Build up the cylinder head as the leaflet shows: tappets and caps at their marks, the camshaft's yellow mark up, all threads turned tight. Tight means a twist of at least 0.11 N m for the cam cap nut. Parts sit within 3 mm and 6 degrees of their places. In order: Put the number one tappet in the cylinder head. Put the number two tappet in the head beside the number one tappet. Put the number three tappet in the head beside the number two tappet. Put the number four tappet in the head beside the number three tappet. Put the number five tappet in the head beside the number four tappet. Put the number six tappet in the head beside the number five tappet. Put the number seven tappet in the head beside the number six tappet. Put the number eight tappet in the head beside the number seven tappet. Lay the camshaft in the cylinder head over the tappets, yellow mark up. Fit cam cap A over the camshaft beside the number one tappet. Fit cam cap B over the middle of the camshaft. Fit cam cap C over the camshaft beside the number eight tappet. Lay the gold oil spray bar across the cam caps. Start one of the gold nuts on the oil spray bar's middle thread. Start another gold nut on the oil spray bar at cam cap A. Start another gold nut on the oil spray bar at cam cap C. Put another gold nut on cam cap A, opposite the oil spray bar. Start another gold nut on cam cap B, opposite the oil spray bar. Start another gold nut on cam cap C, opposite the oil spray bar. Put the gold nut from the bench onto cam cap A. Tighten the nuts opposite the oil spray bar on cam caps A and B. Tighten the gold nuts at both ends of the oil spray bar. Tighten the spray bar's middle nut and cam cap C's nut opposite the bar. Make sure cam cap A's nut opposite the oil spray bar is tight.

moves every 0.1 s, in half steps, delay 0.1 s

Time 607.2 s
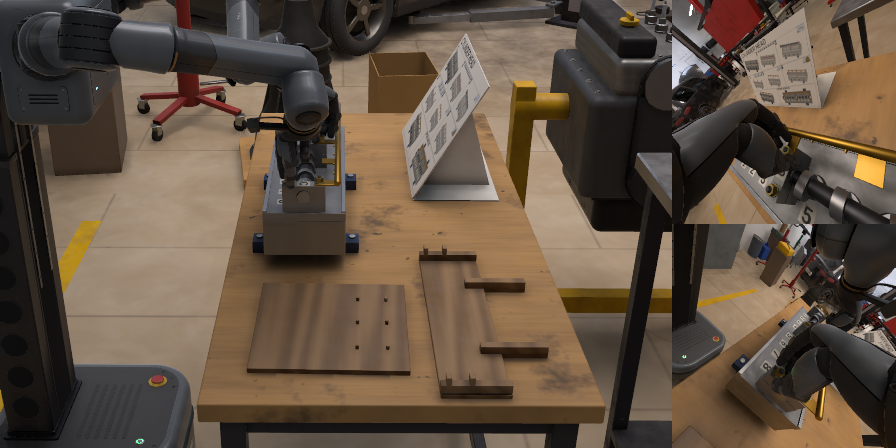C527 R481670637500600507484493598019t517529624i525565624m506565625r487540566e408595592 L495669689505600504436507424020t517471624i525434625m506435625r487460566e444601751

hold
hold
R500504500500502500500t500506500i500497501m500494500 L502504500500504500500t500494500i499506500m500505500
R498504500500506500500 L500504502500506500500
R498502500498508500500t500506500i500496500m500494500 L500502502500506500500t500494500i499507500m500505500
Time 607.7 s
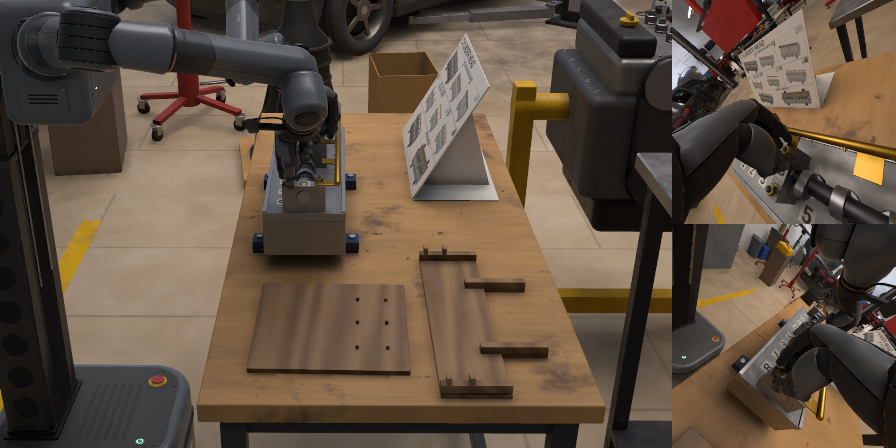C527 R481671637500600507486493599012t517533624i525563625m506561625r487540566e408595592 L495670689505600504434507425012t517468624i525439625m506439625r487460566e444601751

R500500498498508500500t500501500i500498500m500499500 L500500500500508500500t500496499i500503499m500502499
R500500498500508500500t501508497i500495498m500496498r500500499 L500500500500508500500t501489496i500506497m500505497r500500498e499490504
R500500500500510500500t502516494i499492497m500492496r500500497e491492498 L500500500500510500500t501487495i499507497m500505497r500500497
R498500500500520500500e482490493 L498500502500520500500t502486495m500506498
R498500502500536500500t501514495i499493498r500500497 L498500502500536500500t503479492i499509497m500509496r500500497
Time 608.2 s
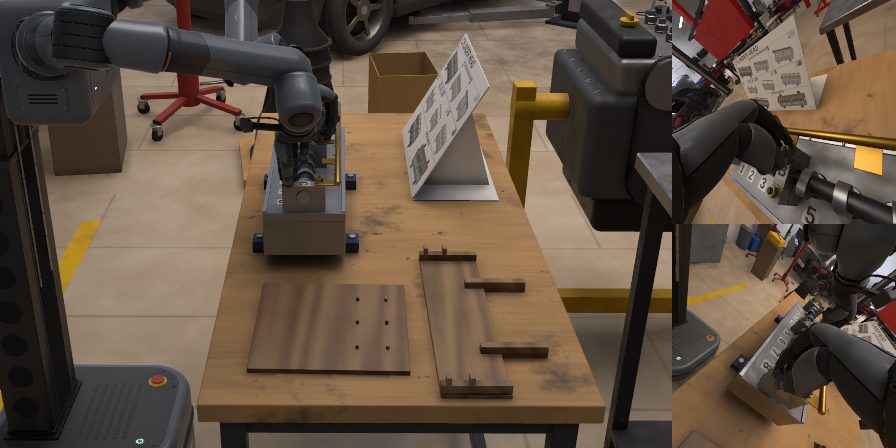C527 R481671637500600506494494600004t517537623i525559624m506557624r487540565e406594591 L495670689506600504428507431005t517464623i524443624m506441624r487460564e444599752

R498500502500560498500t502514495m500493497r500500497 L501498504500560500500m500510496r500500497
R498500500500580498500i499493498r500500497 L501498504500580500500t502478491i499510496m500510495
R498500502500580500500r500500497 L499498504500580500500r500500497e491482577
R500500502500568500500t503515494i499492497m500491496r500500497 L501500504500568500500t502480492i499508497
R500500500500556500500t503517494i499491497 L501500504500556500500t501482493m500509495r500499497
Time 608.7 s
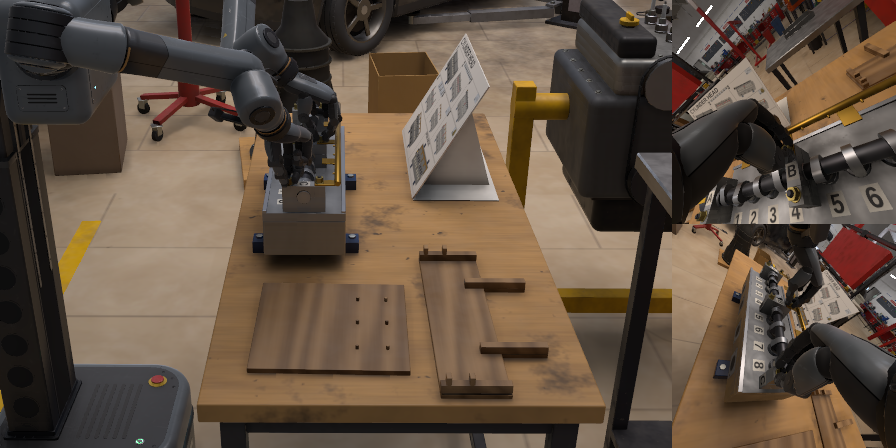C527 R480671637505600504557493582004t516538623i525559624m506557624r487540560e389591585 L494670689508600501401508491004t517463623i524444624m506442624r487459560e443595771

R500500502502548500500t503518493m500490495r500501498 L501498504500548500500i499507498m500508496
R502500502502542500500t503516494i499492497m500491496 L503498504500542500500t501484494r500499498e490496539
R502500502500540500500t504515495m500493497r500501499 L503498504498540500500t501485494i499507497r500499499
R502500502500540500500i499493498r500501499 L503498504498540500500t501486495i500506497m500508496r500499499
R502500502500540500500t504514495i500494498m500494497r500501499 L503500504500540500500t500487495m500507496r500499499
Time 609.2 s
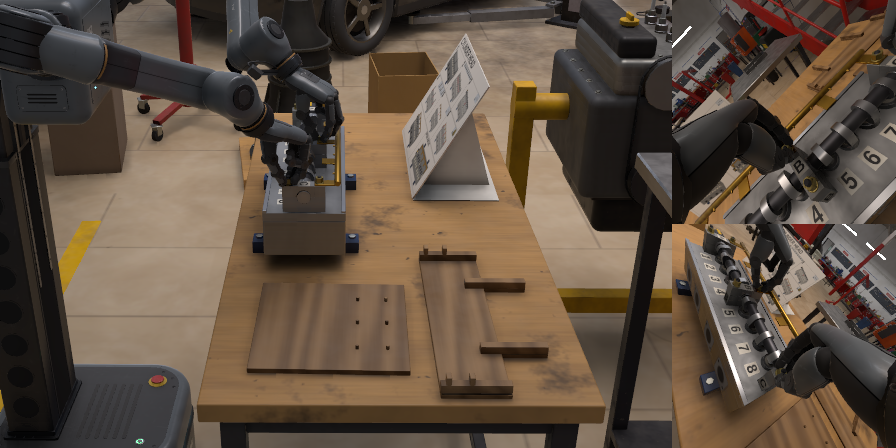C527 R480671637507600503585493553004t515536623i524558624m506557624r487542557e383593584 L494670690508600497405508532004t518463623i524443624m506442624r487458557e440595782

R502500502500544500500t504513495i500495498r500501499 L502500502500544500500e490494522
R502500502502550500500t504512496m500495497 L502498502500548500500t500485494i499507498m500508496
R502500502502558498500i500496499 L503498504500556502500t501482493i499508497m500509495
R502500502502562498500t504513496i500495499e524494507 L503500504500560502500t501481492i499509497m500510495
R502498502502556500500t504515495i500494498m500493497 L503500504500556500500
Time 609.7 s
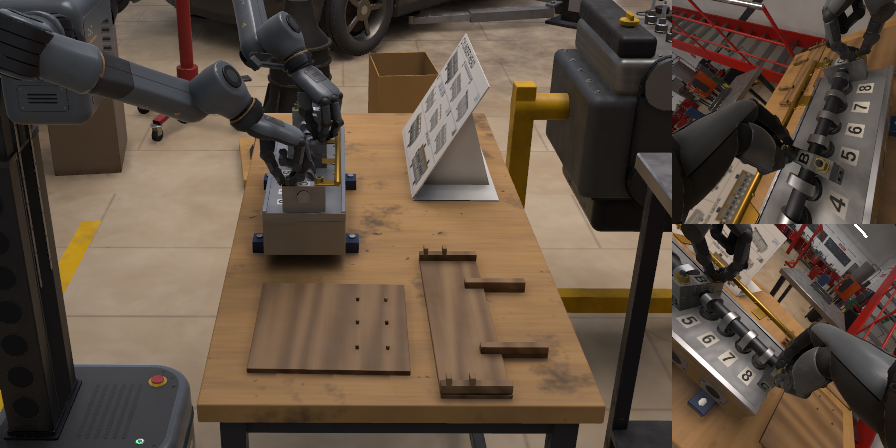C527 R480671638508600500599492512004t516537623i524558624m506557624r486543556e383594583 L494670690505600495427507568004t517463623i524443624m506441624r486457556e438593786

R504498501500548500500 L503498504500548500500m500511495
R504500501500542500500 L505498503500540500500
R502500502500538500500 L504498501500536500500
R502500502500538500500 L504498501500538500500t500483494
R504500501500542500500t502514495m500494497 L504498501500542500500
